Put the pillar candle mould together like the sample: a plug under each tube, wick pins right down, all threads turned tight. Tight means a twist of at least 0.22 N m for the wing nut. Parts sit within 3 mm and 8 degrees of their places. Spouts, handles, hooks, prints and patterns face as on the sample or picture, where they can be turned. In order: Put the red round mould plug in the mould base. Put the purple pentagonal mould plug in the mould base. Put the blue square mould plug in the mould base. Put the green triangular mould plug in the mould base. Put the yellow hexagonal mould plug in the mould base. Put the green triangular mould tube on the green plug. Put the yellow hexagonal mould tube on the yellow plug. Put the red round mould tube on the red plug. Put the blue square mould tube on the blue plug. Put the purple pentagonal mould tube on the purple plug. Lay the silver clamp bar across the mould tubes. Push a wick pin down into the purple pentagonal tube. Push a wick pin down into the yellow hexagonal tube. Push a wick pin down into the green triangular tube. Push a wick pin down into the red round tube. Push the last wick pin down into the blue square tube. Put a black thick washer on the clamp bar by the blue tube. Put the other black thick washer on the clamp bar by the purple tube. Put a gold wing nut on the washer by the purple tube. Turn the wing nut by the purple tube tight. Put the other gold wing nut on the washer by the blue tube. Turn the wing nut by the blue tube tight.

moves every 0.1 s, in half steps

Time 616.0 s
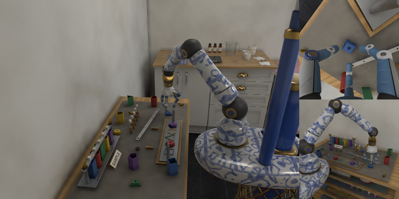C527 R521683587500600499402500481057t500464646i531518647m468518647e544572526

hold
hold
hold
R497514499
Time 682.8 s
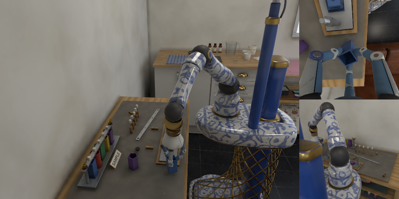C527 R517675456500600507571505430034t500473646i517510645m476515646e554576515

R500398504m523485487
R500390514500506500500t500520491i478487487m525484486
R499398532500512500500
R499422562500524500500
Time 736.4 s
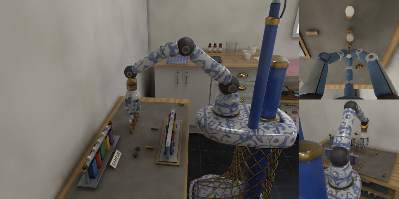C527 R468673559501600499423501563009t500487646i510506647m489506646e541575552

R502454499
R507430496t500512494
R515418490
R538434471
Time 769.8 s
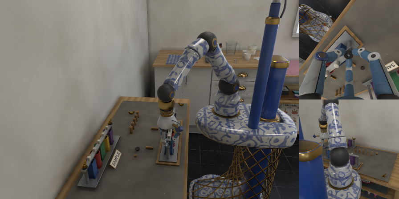C527 R513667477504600500401504491020t500481647i515508647m485509647e561564526

Rt500498500i502501500m498501500
Rt500497500i503502500m498501500
Rt500495500i506504500m496502500
Rt500497500m496502500
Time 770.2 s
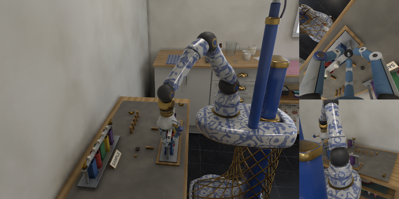C527 R513667477504600500401504491027t500477647i518510647m482510647e561564526

Ri503502500
Rm498501500
R498486501
R495464503500502500500
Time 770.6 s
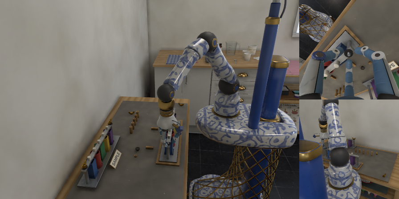C527 R513667477504600501401504491033t500476647i521512647m479512647e561564527

R475462516500510500500t500498500i501501500m498501500
R442488535501524502500
R417516548501532502500m499501500
R410532553501536502500
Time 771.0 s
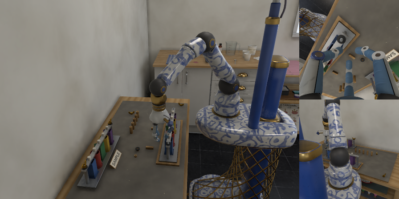C527 R502663483504600500400503505036t500474647i522513647m478513647e558566528

R409536554499536503500
R409538554499536503500
R414542550499534503500
R420550546499532503500
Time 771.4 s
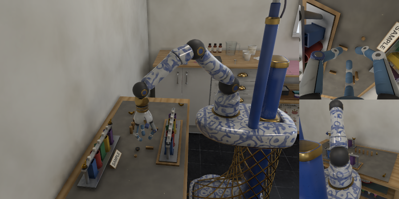C527 R483672494503600500405503531036t500474647i522513647m478513647e547575529

R440554536500524504500
R469550518
R490536506499504503500
hold
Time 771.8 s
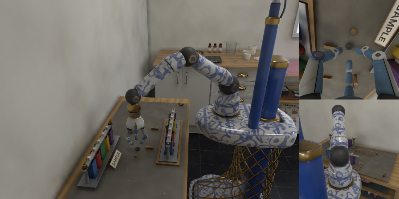C527 R475682498501600499409502542036t500474647i522513647m478513647e540582529

R501504502500500500500
hold
hold
R502514496
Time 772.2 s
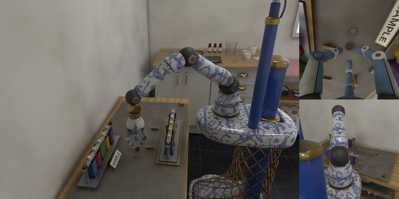C527 R475683499501600499409502542036t500474647i522513647m478513647e540582529

R503528493501500502500
R501536494
R502536499
R501530502
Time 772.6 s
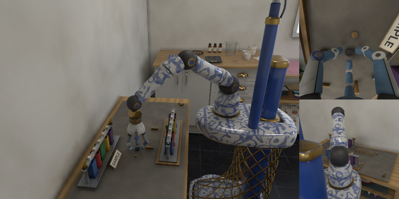C527 R476690498501600500409501542036t500474647i522513647m478513647e539585527

R500522500
hold
R500504500
Rt500504500i497498500m503498500
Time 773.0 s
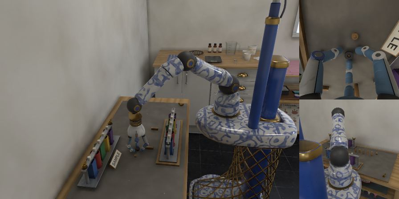C527 R475692498501600500409501542036t500474647i522513647m478513647e538586527

Rt500506500i495497500m504497500
Rt500506500m505497500
Rt500506500i495497500m505497500
Rt500506500i495497500m505497500
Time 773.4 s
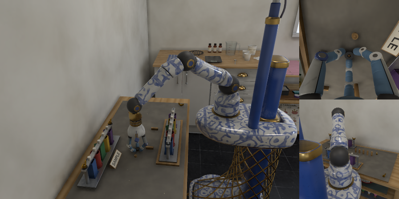C527 R475693498501600500409501542024t500481647i517510647m482510647e538586527

Rt500506500i495497500m505497500
Rt500502499i498499499m502499499
Rt500504498i494496497m506497497
Rt500507496i490494494m510495494
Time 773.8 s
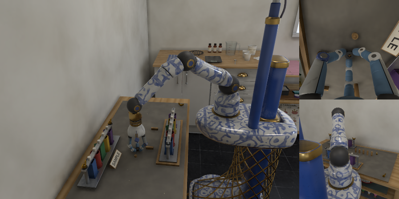C527 R475693498501600500409501542019t500483647i516509647m485509647e538586527

Rt500509495i488493493m512494493
R500494500m511494494
R500474500m510495495
R502450503
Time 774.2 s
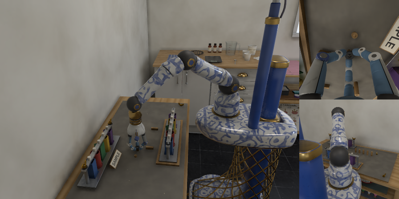C527 R475689498501600500409501542018t500484646i515509647m485508646e538585527

R510426512
R521414525
R539424546
R555444564
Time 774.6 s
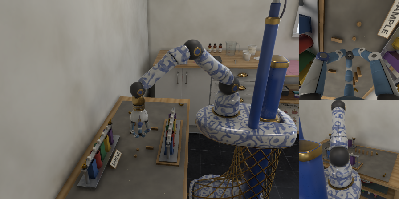C527 R481673505500600500409500542018t500484646i515509647m485508646e546574532

R565462575
R568472580
R571478581
R571478581
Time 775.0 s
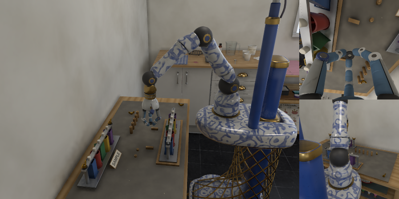C527 R495667522500600499409500542018t500484646i515509647m485508646e559561541

R569480582
R570480583
R570478583
R572478582
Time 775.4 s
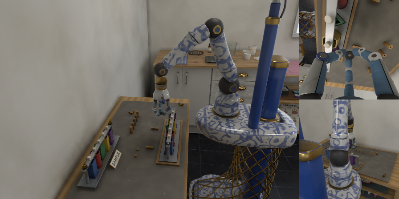C527 R510663539500600499409500542018t500484646i515509647m485508646e574553549

R571480581t500508497m511496496
R569482582
R565490580
R560502571
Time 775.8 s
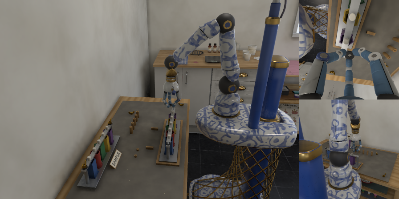C527 R524660556500600499409500542018t500484646i515509647m485508647e589549555

R539522546
R517534520
R503524505
R501508502
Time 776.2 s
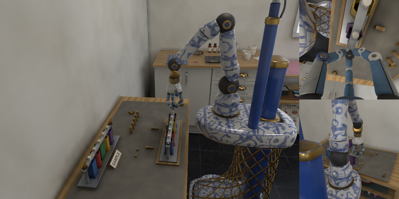C527 R528665560501600499409501542018t500484646i515509647m485508647e589549556

R501500502
hold
hold
R500506500
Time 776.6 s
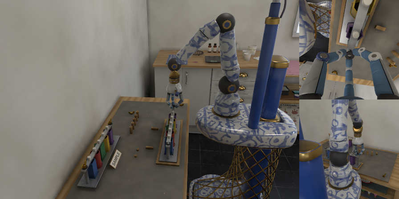C527 R528665560501600500409501542018t500484646i515509647m485509647e589549556

R498512501
R498514501
R498512501
hold
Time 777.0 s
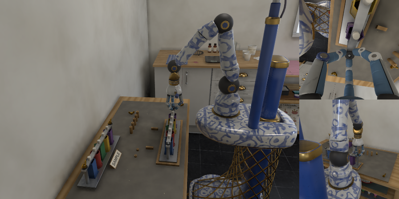C527 R528667560501600500409501542018t500484646i515509647m485508647e587549556

R500502500
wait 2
Rt500504498i494496497m506498497
Rt500499500i499500500m500499500
Ri501500500m499500500
